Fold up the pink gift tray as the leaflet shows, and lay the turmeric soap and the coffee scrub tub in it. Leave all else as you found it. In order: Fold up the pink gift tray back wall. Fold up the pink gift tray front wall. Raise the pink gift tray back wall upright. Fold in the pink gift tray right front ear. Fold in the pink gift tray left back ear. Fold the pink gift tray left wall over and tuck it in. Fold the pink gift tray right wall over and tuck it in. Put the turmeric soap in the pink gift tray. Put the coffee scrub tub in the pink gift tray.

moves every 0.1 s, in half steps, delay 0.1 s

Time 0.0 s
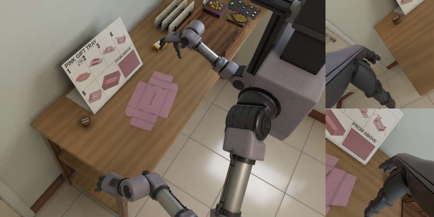C556 R532788537500600500416500554096t515488623i526605624m505606625r484606622l460602603e611759472 L476797355500600500584500446096t515512623i526395624m505394625r484394622l460398603e555724291

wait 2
Lr501511501l500502501
Lr504542494l505524507
Lr505563467l511553495
Lr504552447l512561467
Lr501524456l508540453
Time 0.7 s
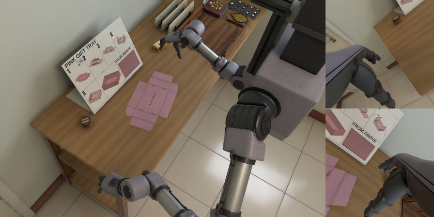C556 R532788537500600500416500554096t515488623i526605624m505606625r484606622l460602603e611759472 L476797355500600500584500446096t515512623i526395624m505394625r488436615l466423610e555724291

Lr500505478l502512465
Lr500501493l499499484
Lr500500495l500499494
Ll500500496
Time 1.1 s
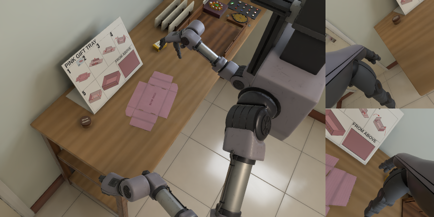C556 R532788537500600500416500554096t515488623i526605624m505606625r484606622l460602603e611759472 L476797355500600500584500446096t515512623i526395624m505394625r489461570l473463564e555724291

Rr501490501l500498501
Rr504458494l505476507
Rr505436467l511447495
Rr504447447l512439467
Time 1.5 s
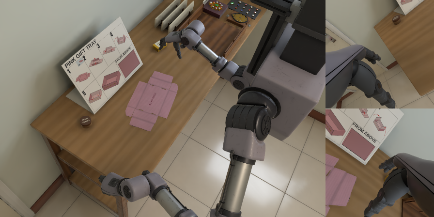C556 R532788537500600500416500554096t515488623i526605624m505606625r485592623l462596606e611759472 L476797355500600500584500446096t515512623i526395624m505394625r489460567l473463560e555724291

Rr501476456l508460453
Rr500496477l502488465
Rr500499493l499501484
Rr500500495l500501494
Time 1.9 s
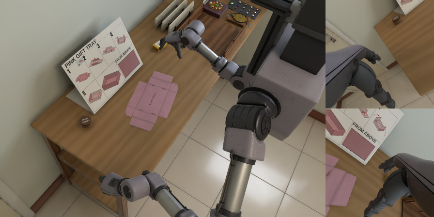C556 R532788537500600500416500554096t515488623i526605624m505606625r489540571l473536566e611759472 L476797355500600500584500446096t515512623i526395624m505394625r489460566l473463560e555724291

R511498497501502504500t500502501i500499500m500499500l500500496 L496496499499498502500
R529498495503504509500t500510503i500495502m500495501r500501497l500500497 L491490495498494506500
R556500490505506516500t500503501i500497501m500497500r500500499l500500499 L488482492498488512500t500499500i500501500m500501500
R577500489508506521500t500502501m500500499 L484476491498486518500i500501500
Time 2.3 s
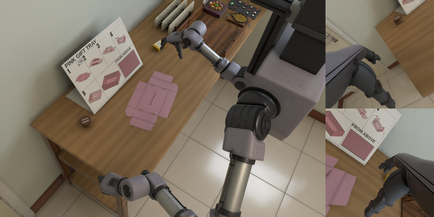C556 R534787536497600501417497555096t515490624i526604625m505605625r489540566l473538560e615760471 L474796354498600499585501448096t515512623i526395624m505394625r489460566l473463560e555723290

R590504489511506526500t500499500i500498500m500499500 L479474493499486523500t500497501i500501500m500502500
R589508490510506528500t500502500i500499500 L479476493501486523500i500501501m500503500
R588510488510510528500t500513503i500494502m500493501r500501498l500500499 L477482493505488525500t500500501i500500501m500501500
R589508484509514526500t500503500i500499500m500497500r500501500l500500501 L476492490507492525500t500499500i500501500m500502500
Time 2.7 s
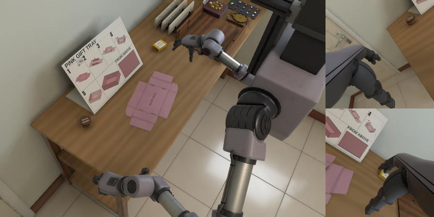C556 R551788534480598508421479558094t515493624i525600626m505603626r489540566l473538559e642762467 L470790353484599498589514457096t515510624i526396625m505396625r489460566l473463560e557722289

R585508477510516522500t500501499i500496499m500496499r500500501l500500501 L470506488507494525500t500501500m500499500
R581508471512514521500i500499499m500497499l500500501 L459520489507492525500t500499500m500501500
R567506467511508518500t500500499i500498499m500496500 L460530494503490522500m500499500
R550506468507502513500t500506501i500497501m500496501r500500499l500500499 L469534499501490517500
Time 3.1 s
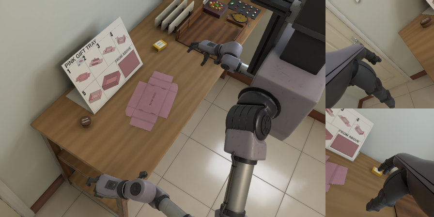C556 R568789530465592519433462563084t515497625i525596626m505597625r489540566l473538560e667756459 L462791350467594501587531463096t515510624i525401626m505396625r489460566l473463560e561729293

R528504477504500508500t501517501i499492501m500492500r500500497l500500497 L482526503501494511500
R511504491t500502500i500499500m500499500r500500499l500500499 L491510503
Rt500506500i500497500m500497500r500500499l500500499
Rt500491499i500504499m500504500r500500502l500500502
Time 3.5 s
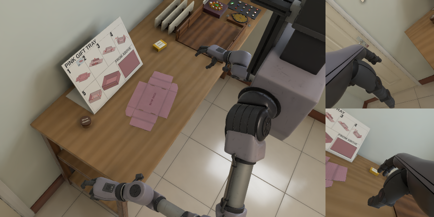C556 R575790526460589522436455562068t515508625i524591626m505591625r489540564l473538558e676752454 L458796350459591500586539467096t515510623i525401626m505396625r489460566l473463560e564738301

Rl500500501 L500500500
Rt500493499 L499500502
L500496513501504503500
L500490532504510508500
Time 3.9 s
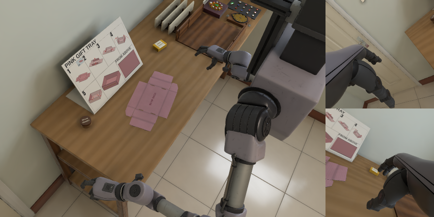C556 R575790526460589522436455562079t515500625i525594625m505594625r489540566l473538559e677752454 L458796350459591500586539467096t515510623i525401626m505396625r489460566l473463560e564738301

L502484553505518510500
L508478574508526513500
L514472595509534518500
L524470610509540519500e507530536
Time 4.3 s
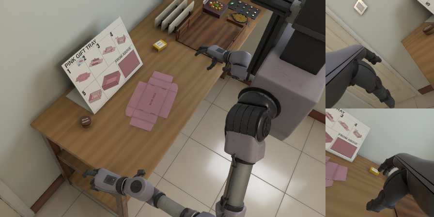C556 R575790526460589522436455562081t515499624i525595625m505595625r489540566l473538559e677752454 L458792361453588509578546459096t515510623i525401626m505396625r489460566l473463560e565741304

L535468627508548521500e507534544
L550470640506554521500
L566476649502560520500
R500498500 L581484654499564516500
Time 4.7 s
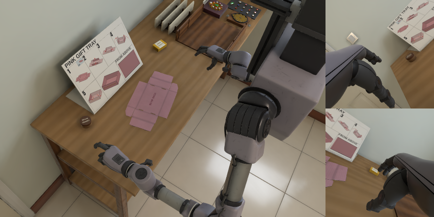C556 R575790526460589522436455562081t515499624i525595625m505595625r489540566l473538559e676752454 L465785387446579529553559439096t515510623i525401626m505396625r489460566l473463560e567749313

L592496647494568513500
L601508639486568510500
L605522626481568507500
L606532609474566502500
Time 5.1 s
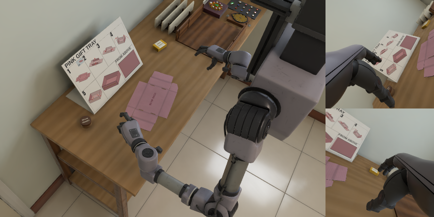C556 R575790526460589522436455562081t515499624i525595625m505595625r489540566l473538559e676752454 L484784419456576548513558420096t515510623i525401626m505396625r489460566l473463560e569757329

L601540591469562499500
L593542571463556497500
L583542556460550494500
L571540539456544492500
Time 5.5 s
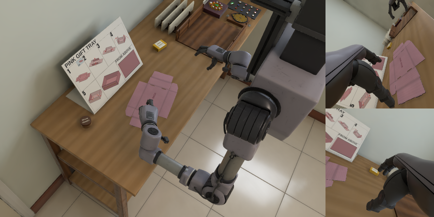C556 R575790526460589522436455562081t515499624i525595625m505595625r489540566l473538559e676752454 L506792439475586545475539412096t515510623i525401626m505396625r489460566l473463560e569762346

L561534526455538490500
L550524516457530489500
L540516506461524490500
L531510501465518491500
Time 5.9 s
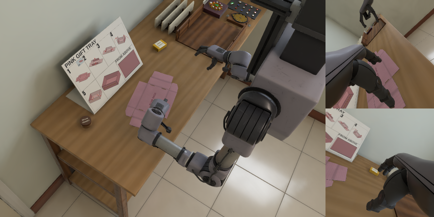C556 R575790526460589522436455562081t515499624i525595625m505595625r489540566l473538559e676752454 L520800445489597521452514413096t515510623i525401626m505396625r489460566l473463560e568763363

L524504497469514492500
L518500497475510494500
L511498497483506495500
L506500500490504497500
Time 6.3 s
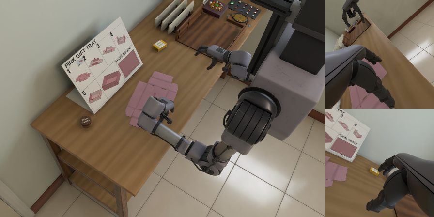C556 R575790526460589522436455562081t515499624i525595625m505595625r489540566l473538559e676752454 L525801444495600500443497418096t515510623i525401626m505396625r489460566l473463560e567763373

L503500499
hold
hold
hold
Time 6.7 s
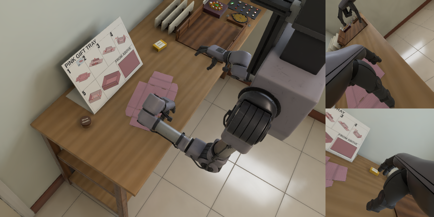C556 R575790526460589522436455562081t515499624i525595625m505595625r489540566l473538559e677752454 L526801443497600496442495419096t515510623i525401626m505396625r489460566l473463560e567762374

hold
R496494501503498503500
R488482498510496507500
R480470496515494511500
R472460489520490515500
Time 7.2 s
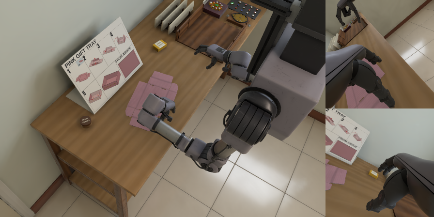C556 R573787526456586525436450559081t515499624i525595625m505595625r489540566l473538559e676752454 L526801444497600496442495419096t515510623i525401626m505396625r489460566l473463560e567762374

R463452478525484521500
R455448463529476522500
R449448442531468522500
R444454417527460519500
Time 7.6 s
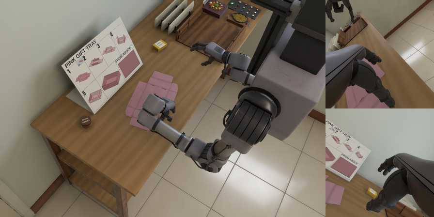C556 R565776520441573534438432539081t515499624i525595625m505595625r489540566l473538559e674753450 L526801444497600496442495419096t515510623i525401626m505396625r489460566l473463560e567762374

R445466395527450515500
R450486373522442509500
R459508357518436502500
R473530347513432492500
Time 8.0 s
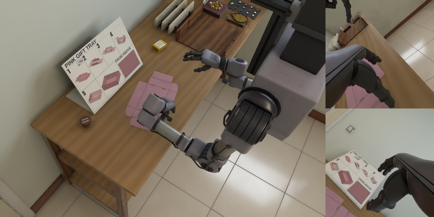C556 R553770496425562522436423502081t515499624i525595625m505595625r489540566l473538559e671754445 L526801444497600496442495419096t515510623i525401626m505396625r489460566l473463560e567762374

R490548348507432483500
R507566353502432473500
R521572366500438468500
R532572384498446466500
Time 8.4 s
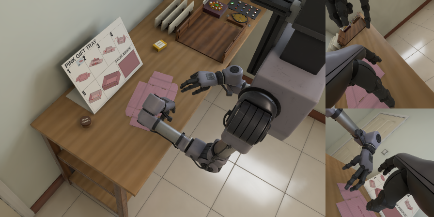C556 R552782463431572492433433467081t515499624i525595625m505595625r489540566l473538559e668754440 L526801443497600496442495419096t515510623i525401626m505396625r489460566l473463560e567762374

R539566403496454467500
R541558423496462467500
R537548443496470472500
R529532463496478480500
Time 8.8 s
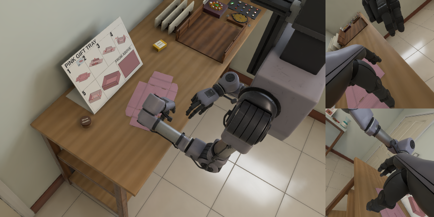C556 R561796444455585474432448447081t515499624i525595625m505595625r489540566l473538559e666755436 L526801444497600496442495419096t515510623i525400626m505396625r489460566l473463560e567762374

R517518480498486487500
R509508492
hold
R500500500498500499500
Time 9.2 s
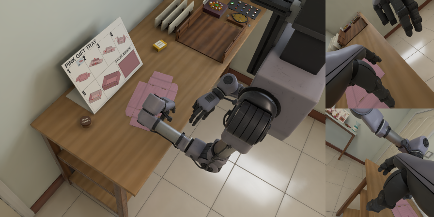C556 R565799440464588470433453442081t515499624i525595625m505595625r489540566l473538559e665755436 L526801444497600496442495419096t515510623i525400626m505396625r489460566l473463560e567762374

hold
hold
B506495503
B516488509
